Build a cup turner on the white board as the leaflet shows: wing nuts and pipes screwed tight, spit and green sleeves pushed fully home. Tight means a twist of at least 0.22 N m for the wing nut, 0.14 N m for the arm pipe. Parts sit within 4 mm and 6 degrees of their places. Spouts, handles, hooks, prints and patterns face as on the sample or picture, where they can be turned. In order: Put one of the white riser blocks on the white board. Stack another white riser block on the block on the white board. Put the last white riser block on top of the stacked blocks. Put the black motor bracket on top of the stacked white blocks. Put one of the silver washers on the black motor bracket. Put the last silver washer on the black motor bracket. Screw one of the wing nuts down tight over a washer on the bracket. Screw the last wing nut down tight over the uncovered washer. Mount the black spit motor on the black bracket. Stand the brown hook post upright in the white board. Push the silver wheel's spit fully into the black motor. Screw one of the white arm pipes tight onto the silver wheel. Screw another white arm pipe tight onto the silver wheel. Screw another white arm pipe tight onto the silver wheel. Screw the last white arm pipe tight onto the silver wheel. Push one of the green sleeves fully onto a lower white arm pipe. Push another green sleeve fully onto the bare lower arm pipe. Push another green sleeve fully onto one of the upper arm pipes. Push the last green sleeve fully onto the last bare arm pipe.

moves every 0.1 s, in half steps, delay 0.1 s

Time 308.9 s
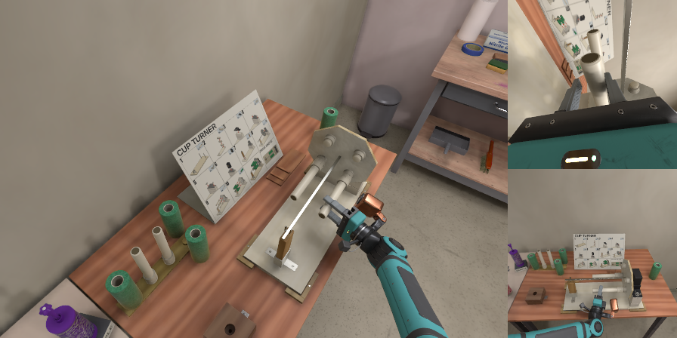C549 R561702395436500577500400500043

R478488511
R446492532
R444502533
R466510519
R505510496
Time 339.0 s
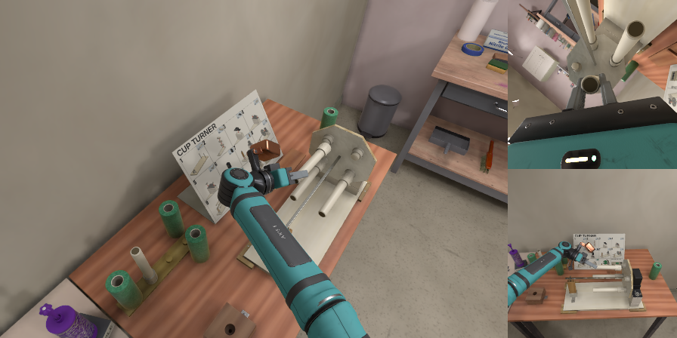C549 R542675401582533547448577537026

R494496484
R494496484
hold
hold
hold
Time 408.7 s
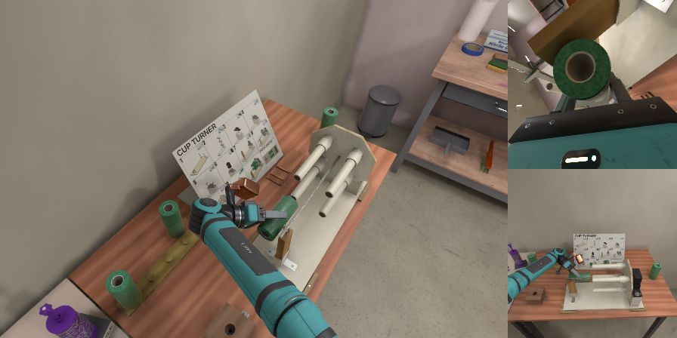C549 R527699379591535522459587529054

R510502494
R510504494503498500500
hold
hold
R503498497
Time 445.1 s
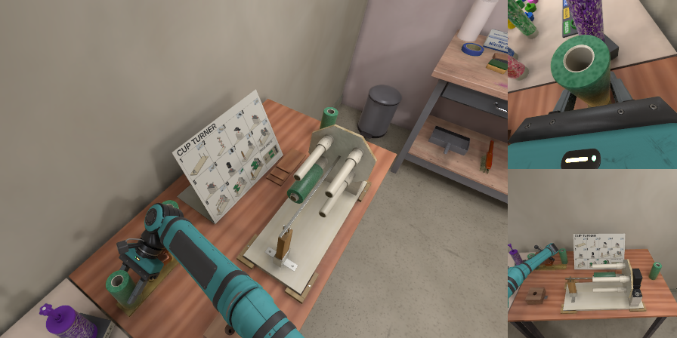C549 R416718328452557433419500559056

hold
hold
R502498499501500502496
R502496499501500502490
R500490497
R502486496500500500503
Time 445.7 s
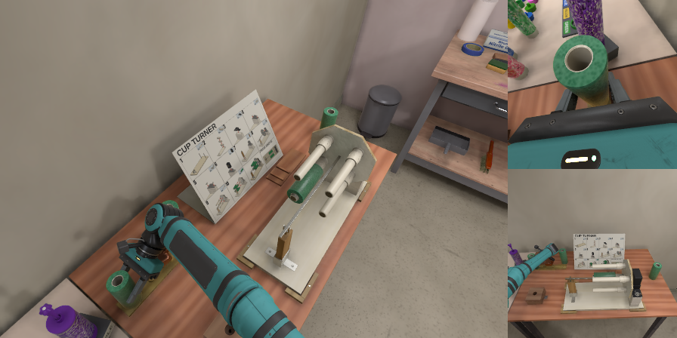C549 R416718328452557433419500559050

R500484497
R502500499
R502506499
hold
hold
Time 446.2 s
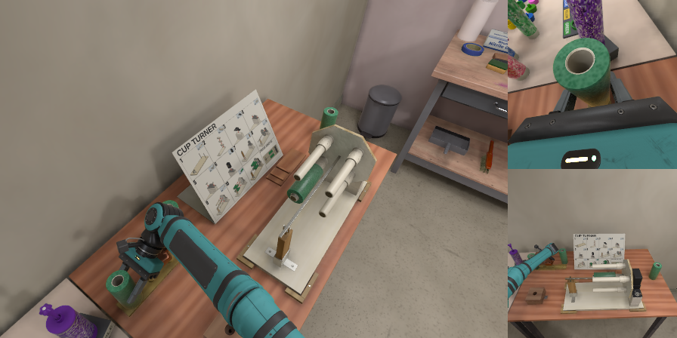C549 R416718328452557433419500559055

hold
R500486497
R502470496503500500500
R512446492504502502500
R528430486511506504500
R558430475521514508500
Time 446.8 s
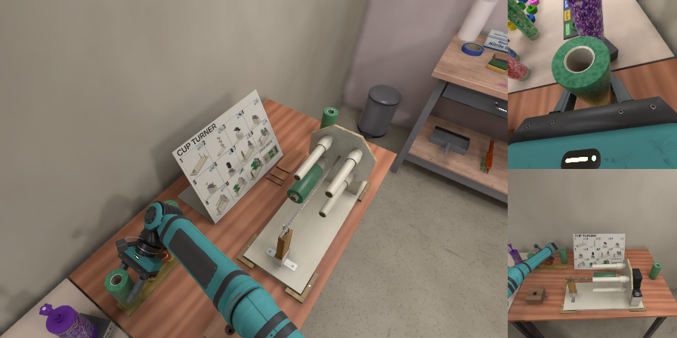C549 R416715328452557434419500559055

R587438463530522513500
R613454453536530516500
R626466450540534518500
R631476449543536518500
R632478447546536516500
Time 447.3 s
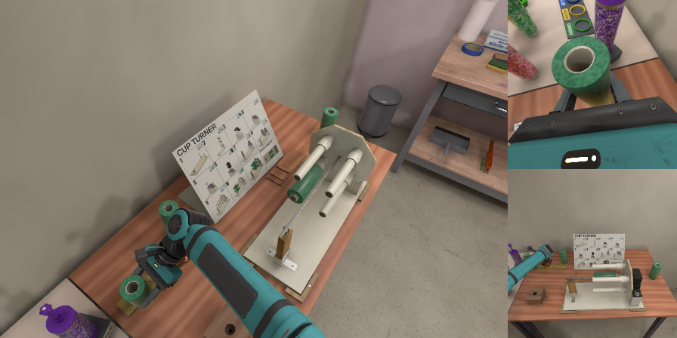C549 R433704321438563453429481568055

R636478449547536514500
R643476454547536514500
R651476463550536515500
R658478483552538513500
R664482502553540512500
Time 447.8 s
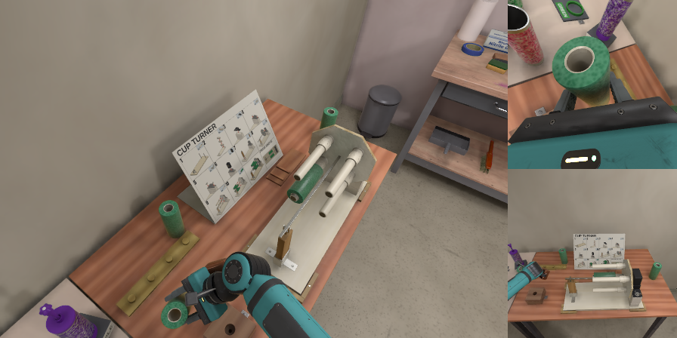C549 R460700312424564491451452572054

R670486524552542510500
R675488538552542510500
R679488545553544509500
R678488548552544508500
R681486548552544505500
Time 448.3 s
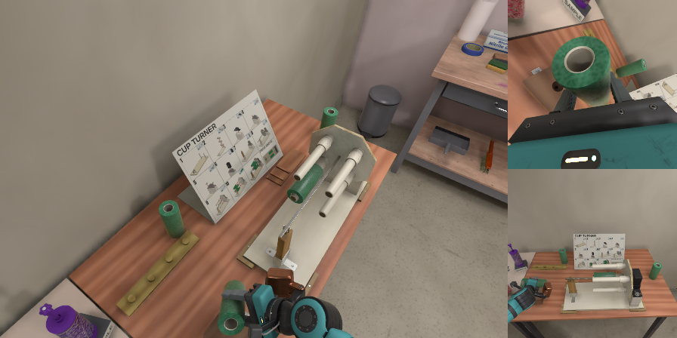C549 R490697315421554530473427562055

R673488558552546505500
R657490575552546505500
R630496590548544503500
R596504602541540501500
R566508605535536501500
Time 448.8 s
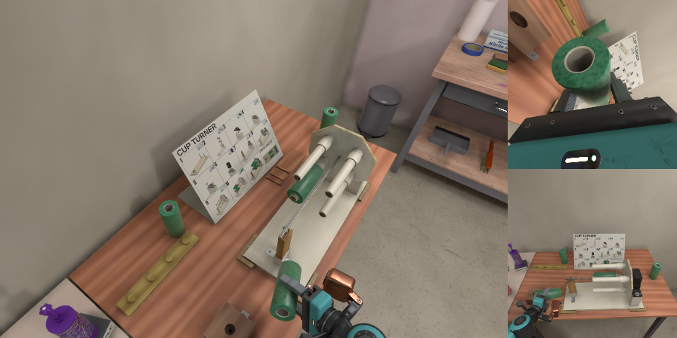C549 R526695328436530570493406534055

R547510605531532502500
R537510603528530502500
R535510603525528502500
R533510601525528502500
R535510600524526500500
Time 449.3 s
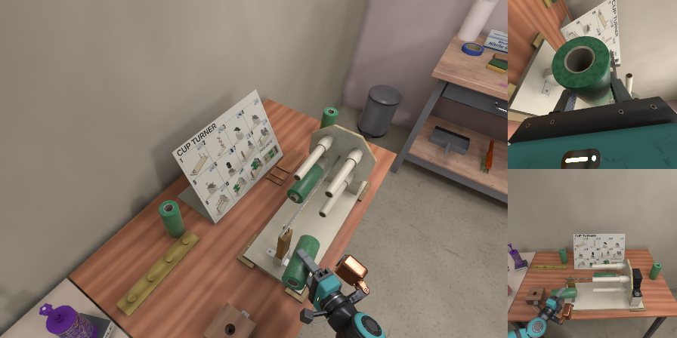C549 R536697348453513587499401514055

R539508596521524500500
R539506580516518500500
R530502556511512501500
R519498531
hold
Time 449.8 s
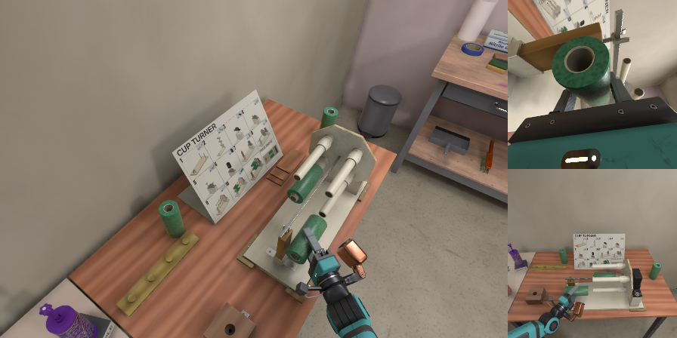C549 R542699364465502594500400502055

hold
hold
hold
R504498502
R507498508
R511498512
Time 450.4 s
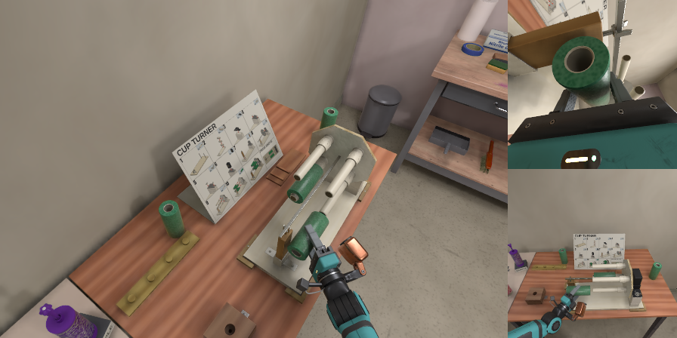C549 R544699367467500594500400500055

R512498516
R513498515
R512498514
R509496511
R507496508
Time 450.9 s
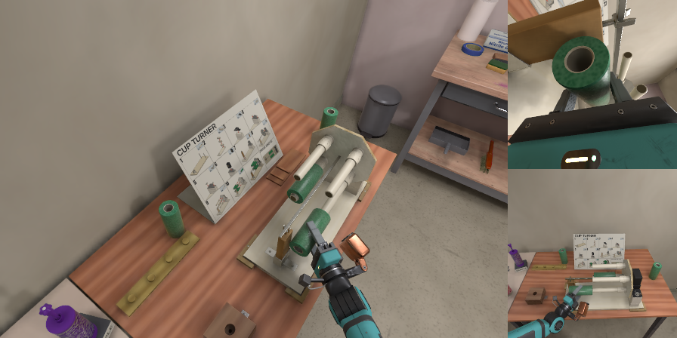C549 R546699370467500594500400500055

hold
hold
hold
R504498502500500500492
R505498503
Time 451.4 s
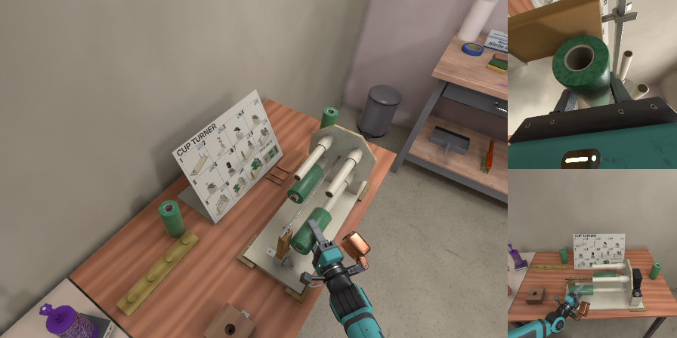C549 R546699371467500594500400500054

R507498505
R508498506
hold
R507498505
hold
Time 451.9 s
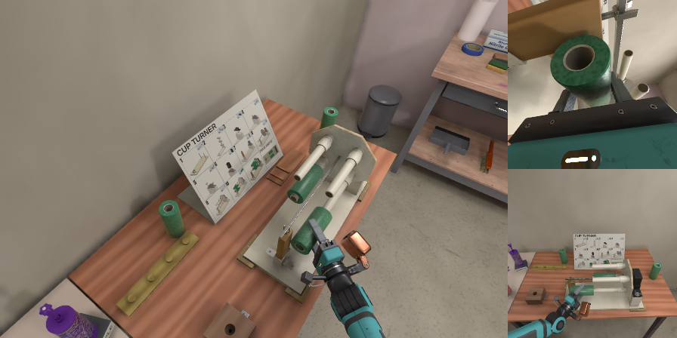C549 R547699372466500594500400500056

hold
R511498512
R517498522
R526498536
R534498547
R540498558
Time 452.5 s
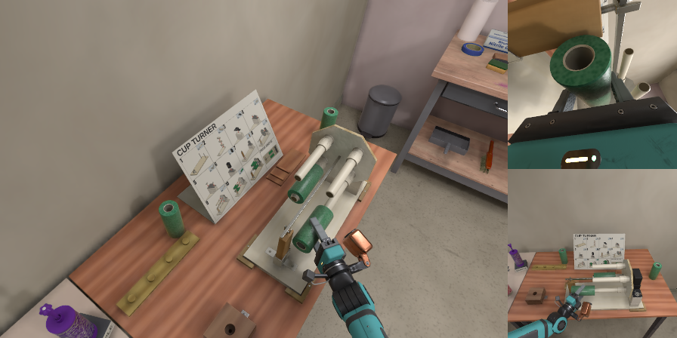C549 R548699373466500594500400500057

R543498561
R544498562
R544498562
R546498564
R544498565
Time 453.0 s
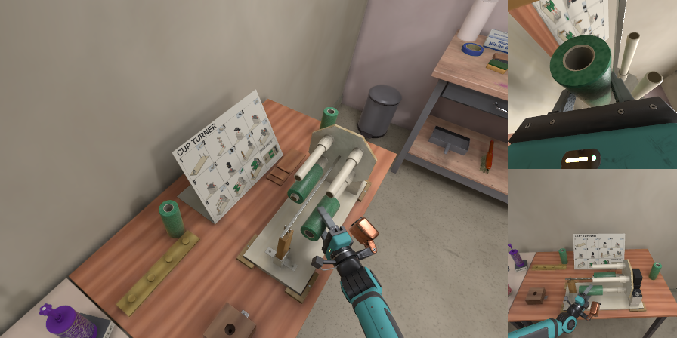C549 R555699383465500594500400500058

R546498564
R546498564
R543496561
R539496556
R534496547
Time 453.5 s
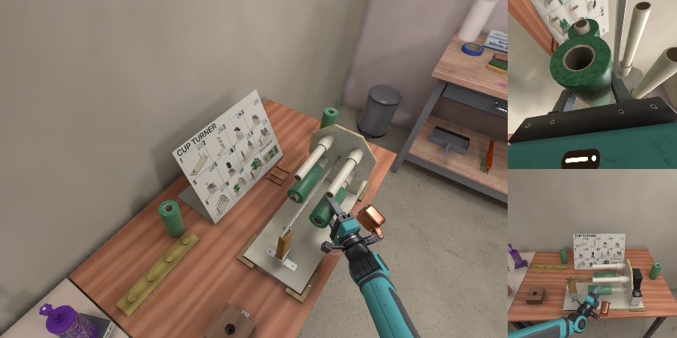C549 R563699394465500594500400500058

R529496539
R522496531
R517496522
R512496516
hold
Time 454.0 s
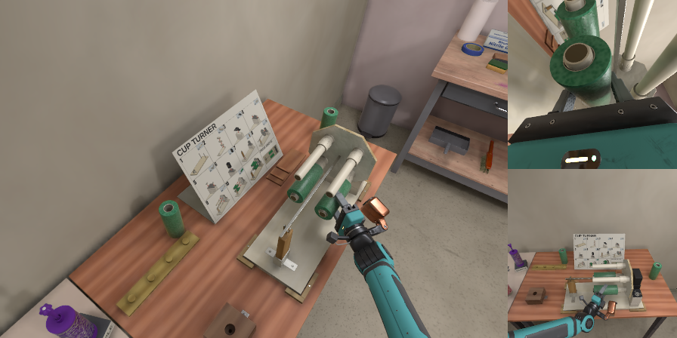C549 R567699401465500594500400500058

hold
R505496506
R503496503
R501496502
R500496500
hold
R502496499
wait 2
R502496499502502499515
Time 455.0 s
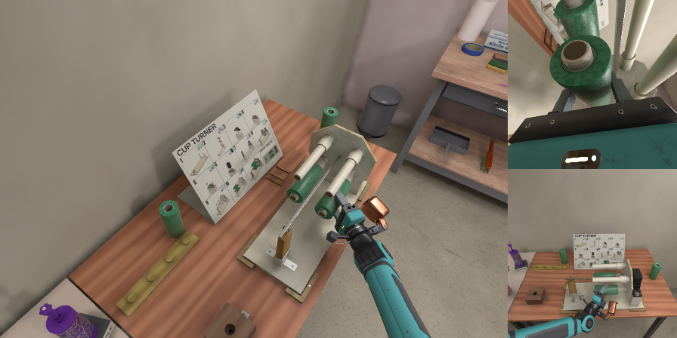C549 R567699401466500594500400500058

hold
hold
R502498499500500500500
hold
hold
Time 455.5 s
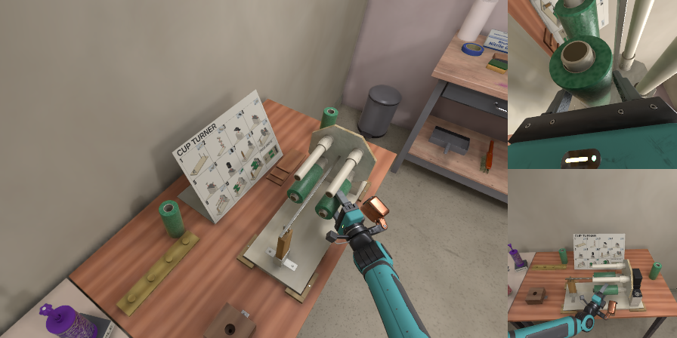C549 R567699401466500594500400500073

hold
R502496496
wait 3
R505496488
R509496474
R519496449
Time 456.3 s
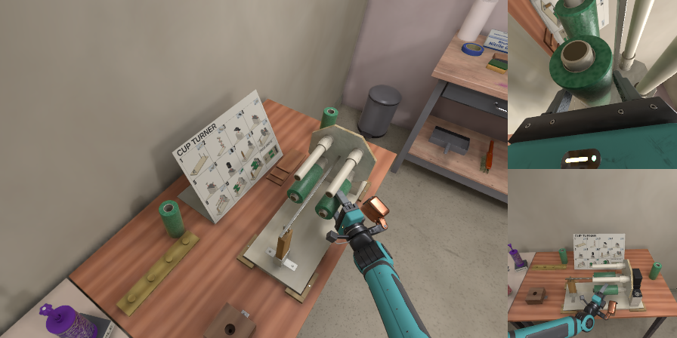C549 R567699401466500594500400500073

R526498427
R527496404497500503500
R521492385494498502500
R508486367488494508500
R494482351481490512504
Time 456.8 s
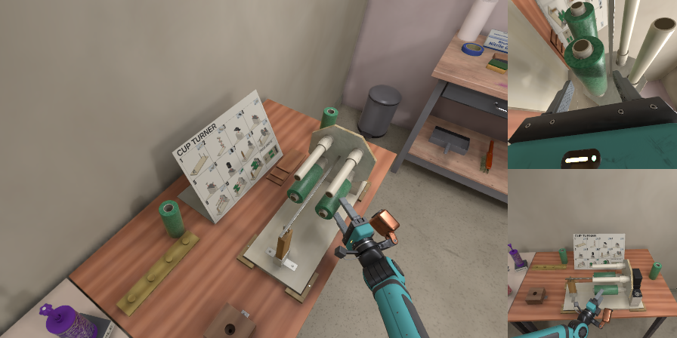C549 R571699389466500594500400501073

R482478340475488517500
R472474332471488518500
R468474328468488518500
R466474328466488516500
R458474340465488518500
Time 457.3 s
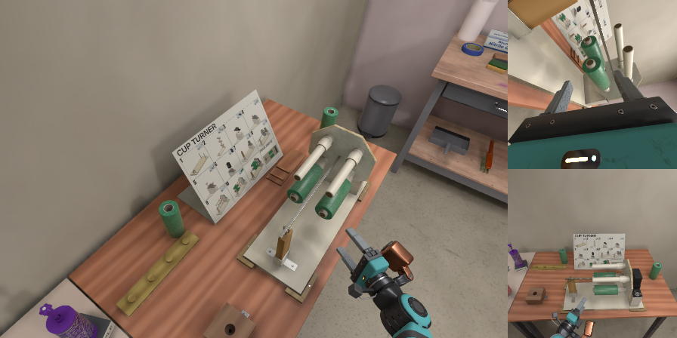C549 R568694356458511590510402517077

R447478358465490518500
R422482396466490516500
R399484434468492515500
R384488469469492514500
R380490491472494514500
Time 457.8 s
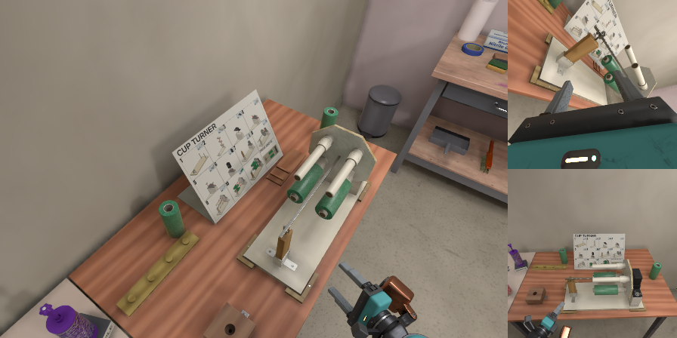C549 R555690330450526583519410540077

R379492502474494512500
R375492506474494512500
R372492509472494511500
R363492508472494511500
R355490511471494512500
